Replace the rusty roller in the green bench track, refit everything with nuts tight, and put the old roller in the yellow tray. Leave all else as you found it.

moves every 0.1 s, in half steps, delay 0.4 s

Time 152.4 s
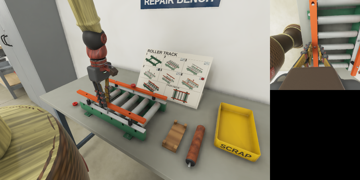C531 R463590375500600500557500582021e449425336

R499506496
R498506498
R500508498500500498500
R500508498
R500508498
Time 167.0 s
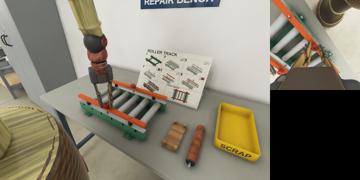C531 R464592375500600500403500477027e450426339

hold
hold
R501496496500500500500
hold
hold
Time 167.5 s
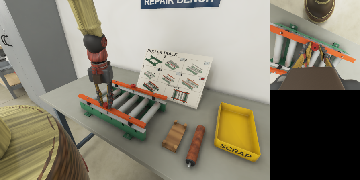C531 R464593376500600500401500516033e450427339

hold
R498496498500456500500
R498496498500412500500
R501498496500396500500
R501498496500396500500
R500496498502396500500
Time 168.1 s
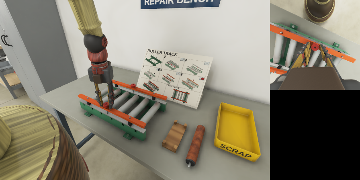C531 R464593376500600500401500516037e450426339

R498496498502396500500
R499496496500396500500
R501498496500394500500
R500498498500394500500
R501498496500396500500
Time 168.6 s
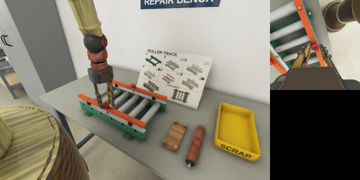C531 R464593376500600500426500433037e450427339

R500496498500396500500
R500496498500396500500
R500496498502396500500
R499498496502396500500
R501496496500394498500
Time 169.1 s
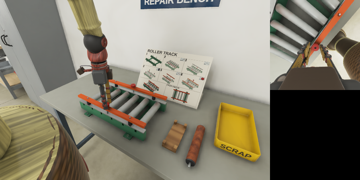C531 R464593376500600500515500401037e450427339

R501496496500394498500
R498498498500396500500
R498498498500396500500
R500496498500396500500
R501496496500396500500
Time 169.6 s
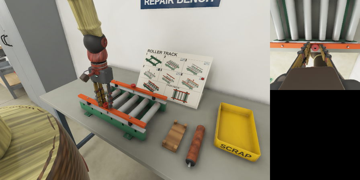C531 R464593376500600500590500457037e449427338

R501498496500394500500
R500498498500394500500
R500496498500396500500
R498496498502396500500
R498496498502396500500
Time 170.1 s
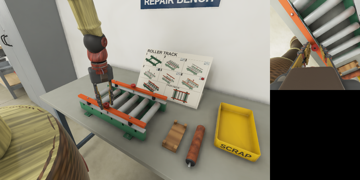C531 R464593376500600500581500558037e450427338

R501498496500396498500
R501496496500394498500
R500496498500394500486
R500496498500396500500
R499498496500404500500
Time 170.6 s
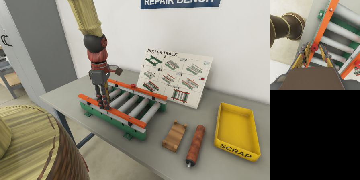C531 R463593376500600500507500600037e450427338

R499498496500440500500
R500496498500478500500
R500496498
hold
R500496498502500500496
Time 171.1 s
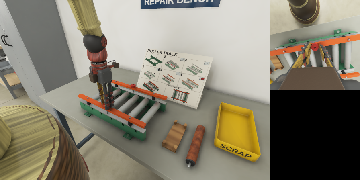C531 R464593376500600500422500563032e449427338

hold
hold
hold
hold
hold
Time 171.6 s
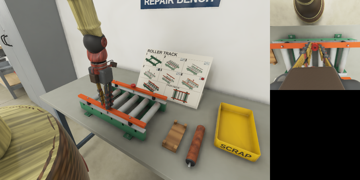C531 R464593376500600500416500555027e449427338

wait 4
R500496498500544500500
R500496498500586500500
R500496498500604500500
R498496498500604500500
R498496498502604500500
R498496498502604500500
R498496498500604500500
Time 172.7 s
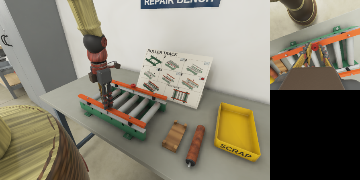C531 R464593376500600500445500583027e449427338

R498496500500604502500
R498496500502606502500
R498496500502606500500
R498496500500604500500
R498496500500604500500
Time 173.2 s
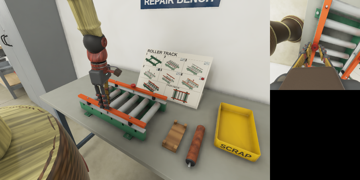C531 R464593375500600500538500593027e449427338

R498496500502604500500
R498496502502604500500
R500496502502604500500
R500496502502604500500
R500496502502604500500
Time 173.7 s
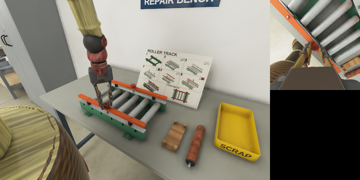C531 R464593375501600499598500520027e449427339

R500496502502606500500
R500496502502606500500
R500496502502604498500
R500496502502604498500
R502496502502604500500
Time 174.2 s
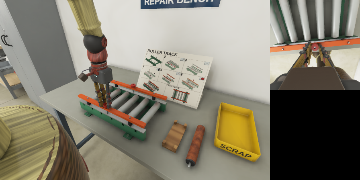C531 R464593375500600499572500431027e450427339

R502496500502604500500
R502496500502606498500
R502496500500606498500
R502496500500604500500
R502496500502604500500
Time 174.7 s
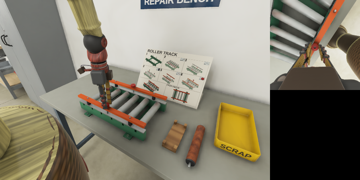C531 R463593375499600500483500401027e450427339

R502496498502604500500
R502496498500604498500
R500496498500598498510
R500496498500562500500
hold
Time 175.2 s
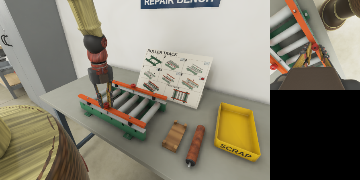C531 R463593375500600500409500459027e450427339

hold
hold
hold
hold
hold
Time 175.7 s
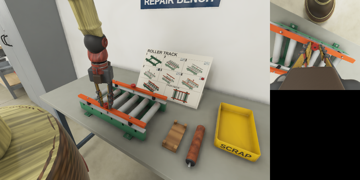C531 R464593376500600500401500514034e450427339

R500498498500458500500
R500498498500414500500
R501498496502396500500
R501496496502396500500
R501496496500396500500
R498496498500394498500
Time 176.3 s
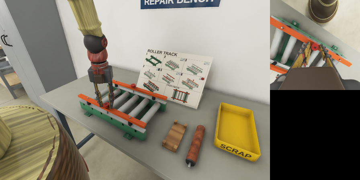C531 R464593376500600500400500493037e450427339

R498498498500394500500
R499498496500396500500
R501498496500396500500
R500496498500396500500
R500496498500396500500
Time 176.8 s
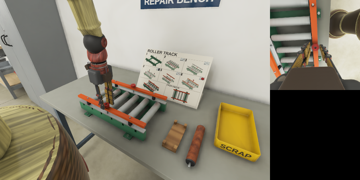C531 R464593376500600500450501413037e449427339

R501496496500396500500
R501496496500396500500
R500496498500394500500
R500498498500394500500
R498498498500396500500
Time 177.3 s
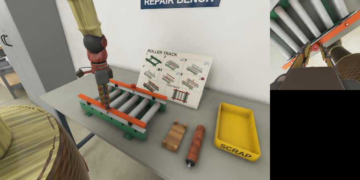C531 R464593376500600500544500410037e449427339

R498496498500396500500
R501496496502396500500
R501496496502396500500
R501498496500396500500
R500498498500394500500
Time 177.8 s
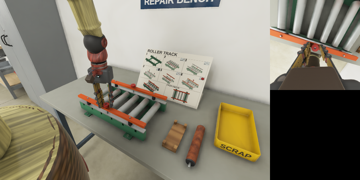C531 R463593376500600500599500486037e450427339

R500498498500394500500
R500496498500396498500
R498496498502396498500
R499496496502396500500
R501496496500396500500
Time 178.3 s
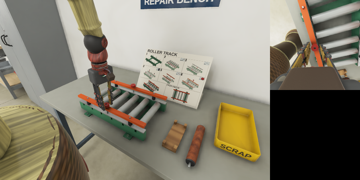C531 R464593376500600500567500574037e450427339

R500496498500394500500
R500498498500394500487
R500498498500396500500
R499496496500404500500
R499496496500438500500
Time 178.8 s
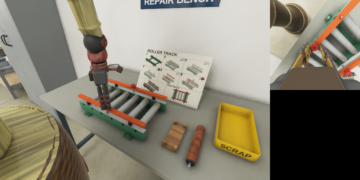C531 R464593376500600500476500597037e450427338

hold
hold
hold
hold
R500496498502500500495
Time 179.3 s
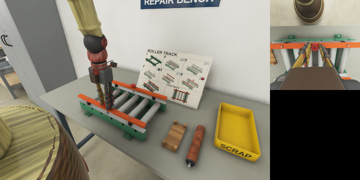C531 R463593375500600500416500554029e449427338

hold
hold
R500496498500544500500
R500496498500588500500
R500496498500604500500
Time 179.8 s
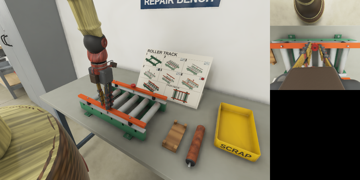C531 R463593375500600500416500554027e450427338

R500498498500604500500
R500496498500604500500
R500496498500604500500
R500496498500606500500
R498496498500606500500
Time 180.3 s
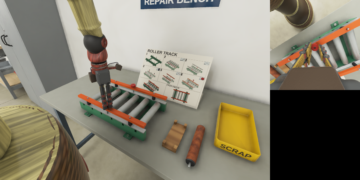C531 R464593376500600500461500592027e450427338

R498496500500606500500
R498496500500606500500
R498496500502604500500
R498498500502604500500
R498496500502604500500
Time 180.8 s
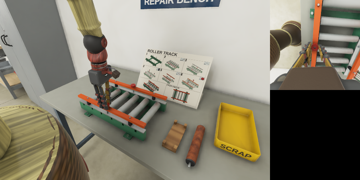C531 R464593375500600500555500584027e450427338

R498496500502606500500
R498496500502606500500
R500496500502604500500
R500496500502604500500
R500496500502606500500
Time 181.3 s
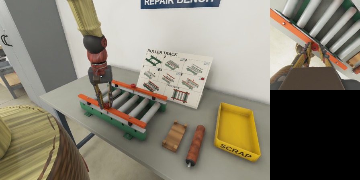C531 R464593375500600500600500501027e449427339

R500496502502606500500
R500496502502606500500
R500496502502604500500
R500496502502604500500
R500496502502606500500
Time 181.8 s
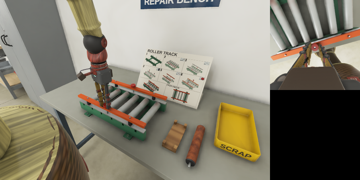C531 R464593375500600500557500418027e449427339

R500496500502606500500
R500496500502606500500
R500496500500606500500
R500496500500604500500
R500496500500604500500
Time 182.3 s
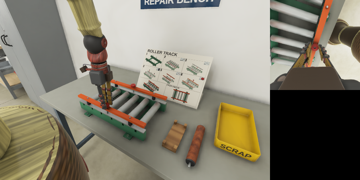C531 R463593375500600500463500407027e450427339

R500496500502606498500
R500496500502598498510
R502496500500562500500
hold
hold
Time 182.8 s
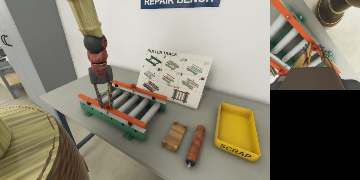C531 R463593375500600500402500479027e450427339

R499498496
hold
hold
hold
R501496496500458500500
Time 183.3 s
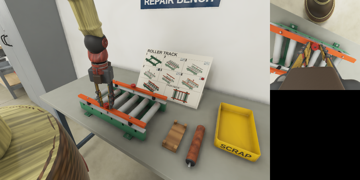C531 R464593376500600500401500516037e450427339

R500496498502414500500
R500496498502396500500
R501498496500396500500
R501498496500396498500
R499498496500394500500
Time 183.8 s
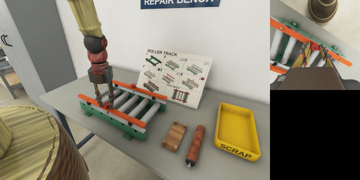C531 R464593376500600500400500494037e450427339

R498496498500394500500
R500496498500396500500
R500496498500396500500
R501496496500396500500
R501498496500396500500
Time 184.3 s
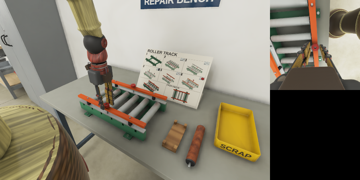C531 R464593376500600500458500409037e450427339

R501498496500396500500
R498498498500396500500
R498496498500394500500
R500496498500394500500
R500496498500396500500
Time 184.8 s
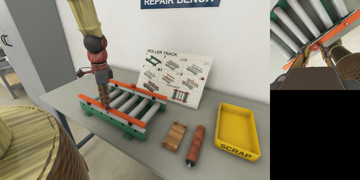C531 R464593376500600500542500409037e450427339

R501496496500396500500
R501496496502396500500
R500498498502396500500
R498498498500394500500
R498496498500394500500
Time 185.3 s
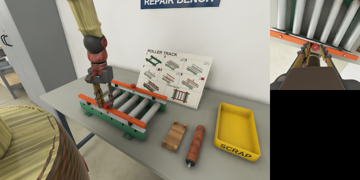C531 R464593376500600500600500494037e450427339

R500496498500396500500
R501496496500396498500
R501498496500396498500
R500498498500396500500
R500498498500394500500
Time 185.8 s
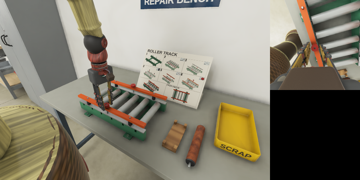C531 R463593376500600500568500573037e450427339

R500496498502394500500
R499496496502396500486
R499496496500396500500
R499496496500402500500
R500496498500438500500
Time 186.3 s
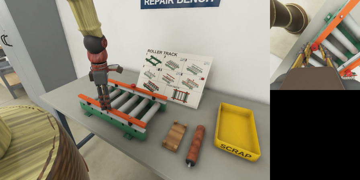C531 R464593376500600500477500597037e450427339

hold
hold
hold
hold
R498498498500500500496
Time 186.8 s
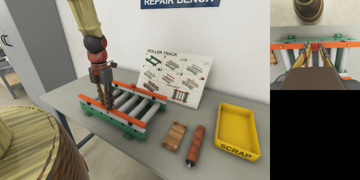C531 R464593376500600500416500555028e450427339

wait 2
R498498498500544500500
R498498498500586500500
R498498498500604500500
R498498498500606500500
R498498498500606500500
R498498498500606500500
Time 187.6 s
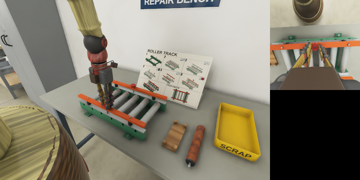C531 R464593376500600500430500571027e450427339

R498498500500606500500
R498498500502606500500
R498498500502606500500
R498498500502606500500
R498498502502606500500
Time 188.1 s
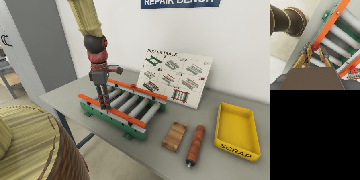C531 R464593375500600500509500600027e450427339

R498498502502606500500
R498498502502606500500
R500498502502606500500
R500498502502606500500
R500498502502606500500
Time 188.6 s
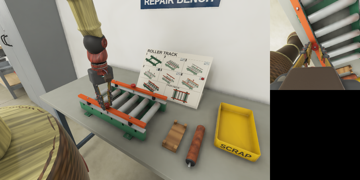C531 R464593375500600500588500548027e449427339

R500498502502606500500
R500498502502608500500
R502498502502608500500
R502498502502606500500
R502498502502606498500
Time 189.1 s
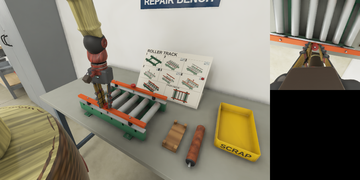C531 R463593375500600500589500455027e450427339

R502498500500606498500
R502498500500606500500
R502498500502606500500
R502498500502606500500
R502498498500606498500
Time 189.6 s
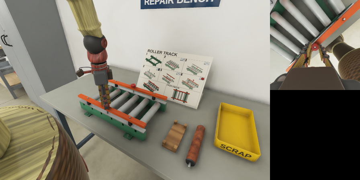C531 R463593375500600500512500401027e450427339

R502498498500606498500
R502498498500606500500
R502498498502606500500
R500498498500598500510
R500498498500562500500
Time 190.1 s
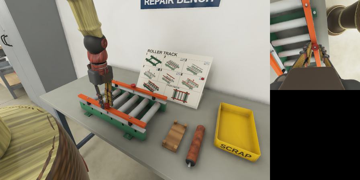C531 R463593376500600500425500434027e450427339

R500498498500524498500
hold
hold
hold
hold
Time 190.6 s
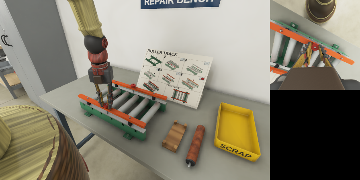C531 R464593376500600500401500513027e450427339

hold
R499496496500454500500
R499496496500408500500
R500496498500390500500
R500496498500388500500
R500498498500388500500
